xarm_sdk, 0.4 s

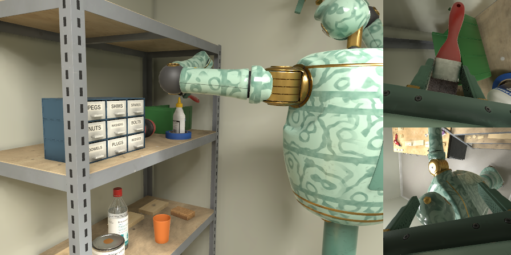R 205 35 958, -31 49 -81, 81 -31 -50, 110. L 592 347 629, 85 7 -53, -52 -4 -85, 50. Camera -659 724 629, 94 -31 -13, -31 -95 2
right.set_servo_cartesian([204.8, 34.8, 958.2, -148.7, -17.6, 58.7])
right.set_gripper_position(850)
left.set_servo_cartesian([592.3, 347.0, 628.8, -121.7, 0.1, -85.1])
left.set_gripper_position(388)

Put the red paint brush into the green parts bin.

right.set_servo_cartesian([205.5, 34.7, 958.1, -148.6, -17.6, 58.7])
left.set_servo_cartesian([658.3, 384.7, 621.3, -118.5, 4.1, -89.1])
left.set_gripper_position(311)
